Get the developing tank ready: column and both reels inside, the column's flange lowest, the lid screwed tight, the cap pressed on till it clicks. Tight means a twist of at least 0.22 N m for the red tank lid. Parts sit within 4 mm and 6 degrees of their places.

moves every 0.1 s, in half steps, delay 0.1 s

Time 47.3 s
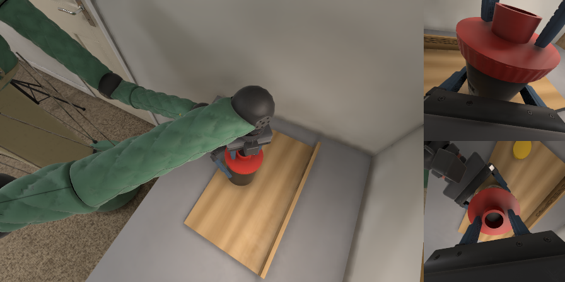C561 R514639316501600500596499528058e394582270 L515662315560537429423500436103e373662416

R496496501500450500500
R497498503500480500500
hold
hold
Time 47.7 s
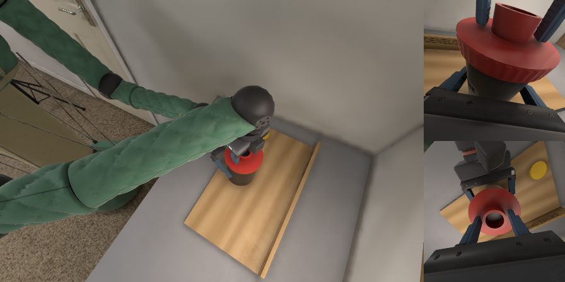C561 R514639316501600500577499563058e394581270 L515662315560537429423500436103e373662416

R497496500500500500460
R497496500500500500460
R497496500500500500460
R497496503500500500490
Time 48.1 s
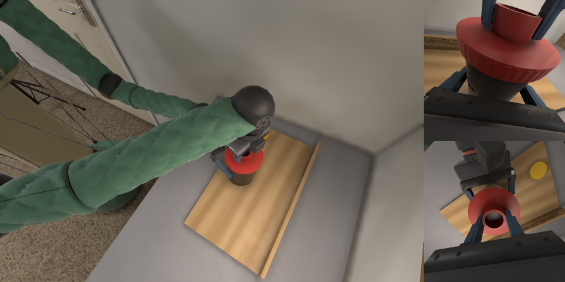C561 R514639316500600500577500564045e394581270 L515662315560537429423500436103e373662416

R497496503500502500490
R496496501500520500490
R496496501500548500500
R496498501500572500500
R496498501500588500500
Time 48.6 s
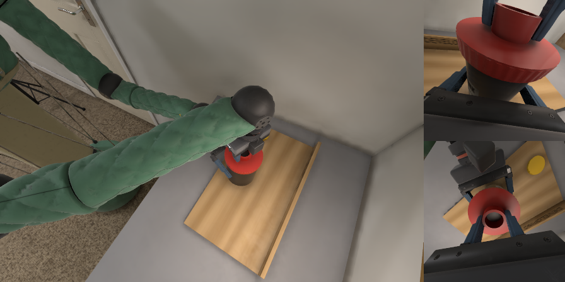C561 R514639316501600500587500550045e394581270 L515662315560537429423500436103e373662416

R496498501500598500500
R496498501500600500500e506518532
R496498501502600499500
R496498501502598499500
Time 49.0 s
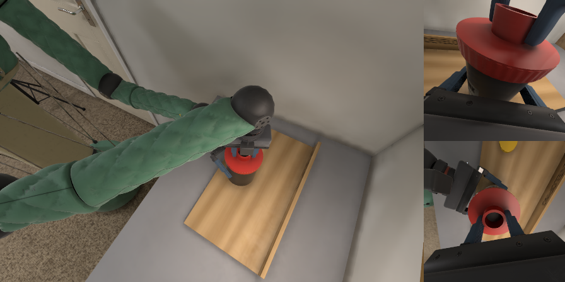C561 R513639316500600500599500483045e394584271 L515662315560537429423500436103e373662416

R497498503502600499500
R497498503502602499500
R497498503502602499500e507518533
R497498503502600499500
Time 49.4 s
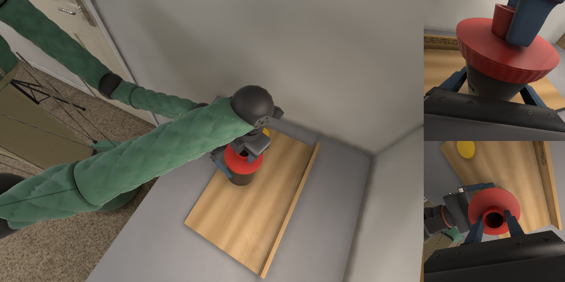C561 R513639316500600500562500421045e393587272 L515662315560537429424500436103e373662416

R497498503502598499500
R497498503502598499500
R497498503502598499500
R497498503502600499500e508516535
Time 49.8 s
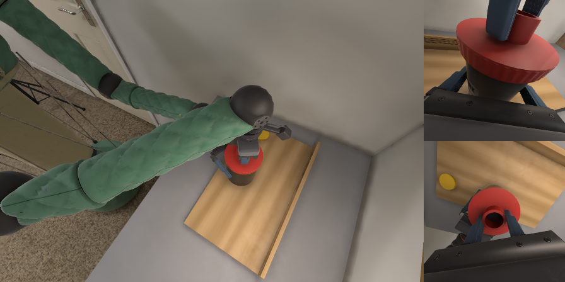C561 R513639316500600500493500400045e393590274 L515662315560537429423500436103e373662416

R498498501502598499500
R498498501502600499500
R498498501502590499500
R498498501502576499500
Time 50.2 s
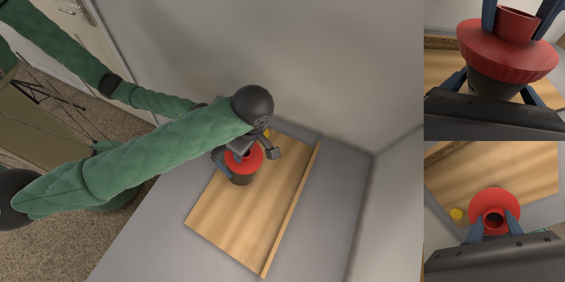C561 R513639317500600500428500431045e393594277 L515662315560537429423500436103e373662416

R498496501500560497500e507508530
R498496501500546497500
R498496501500534497500
R498496501502524499500
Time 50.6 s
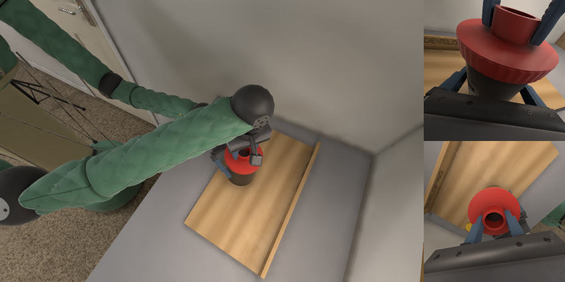C561 R513639317500600500405500470045e392597279 L515662315559537428423500436103e373662417

R498496501500516497500
hold
hold
R498496501502512499500
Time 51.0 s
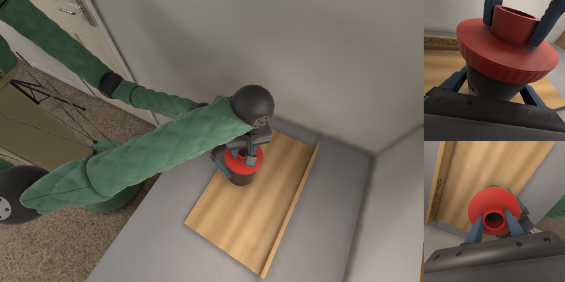C561 R513639317500600500402500480045e392597280 L515662315559537428423500437103e373662417

R498496501502520499500
hold
hold
R498496501499506498500
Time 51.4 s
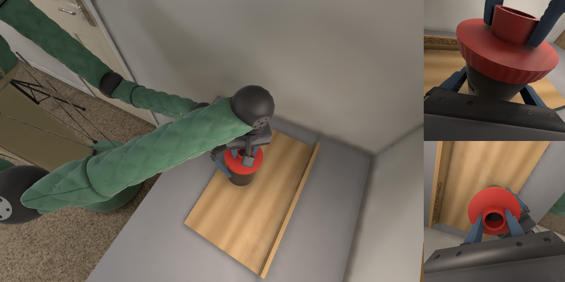C561 R513639317500600500401500487045e392598280 L515662315558537428422500437103e374662417

hold
hold
R498496501502504499522 L498496501502496499514
hold
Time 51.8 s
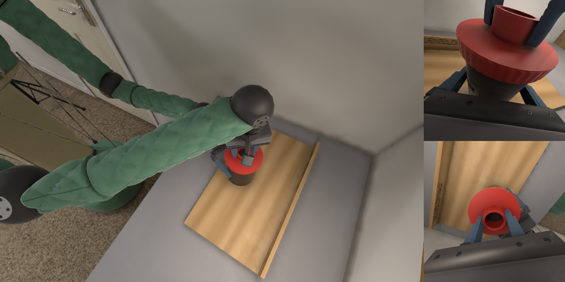C561 R513639317500600500401500488045e392598280 L515662315558537428422500437103e374662417

hold
hold
R496492501 L495494504
R496472501 L483492520
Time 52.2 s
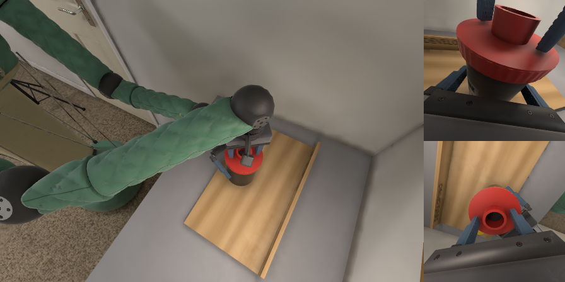C561 R514639317501600500401501489067e392598280 L515662315559538429423500436110e373662417

R498450504499498498500 L465488540
R508444519495488494505 L445480559e463526534
R518452537489478491504 L433472572500500500500
R526470549486470486500 L424470575501500502500
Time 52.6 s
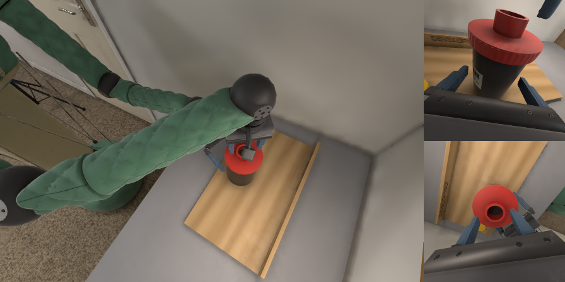C561 R515631318503600499401502486072e393595279 L508659323560538429423500436110e366666422

R530482554486468483500 L423468573501498502500
R530492554486468483500 L419472569503500503500
R529494549487468485503 L416480568503500503500e446522551
R527496548487468485500 L418492570503500503500e442520552
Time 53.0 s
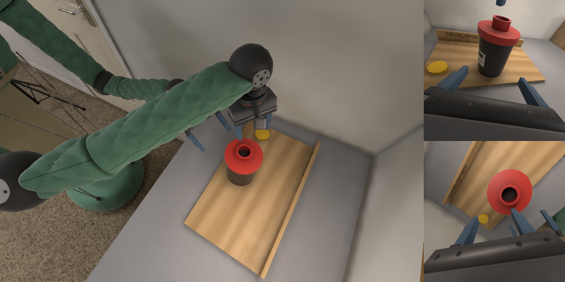C561 R521627329515598490408510463071e397590285 L491654339560539430424500435110e353673434

R526500546487466482504 L415506572504500502500e434520558
R524506540487466482500 L418516570504500502500
R521514537486468483500 L420526563
R520520533486468483500 L433526554501500502500
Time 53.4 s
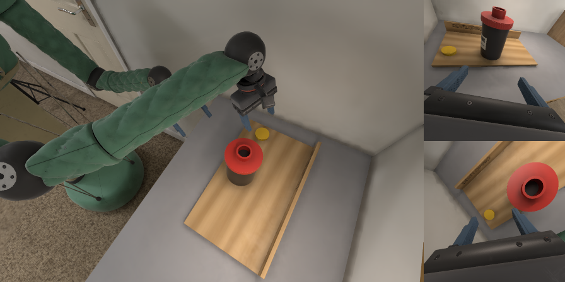C561 R527628339529595486421515441075e398589289 L474654354559542432424501435110e337678447

R517528530487468485500 L453520540501500502500
R515536521487466485500 L474510519
R512542521487466482504 L490502503
R510546515487468482500 L497498497
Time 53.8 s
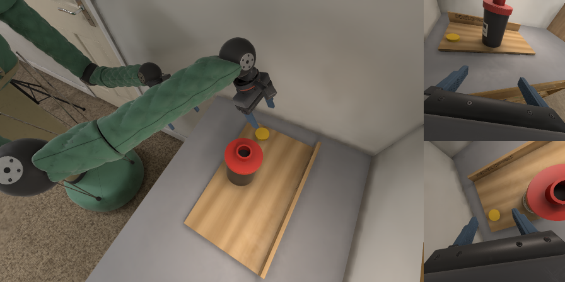C561 R531634346543589485440516422075e398591290 L464659363559543432425500434110e326679456

R509550514486468483500e486534509
R509552514486468483497
R507552515487468485500
R506552513487468485500
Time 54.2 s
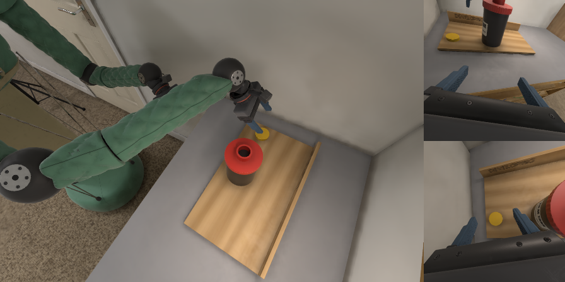C561 R534646350557581488462513408079e395598289 L464659363559543432424500434110e326679456

R506552513489468483500
R506552513487466482500
R504552515486468483500
R504548515487470485500
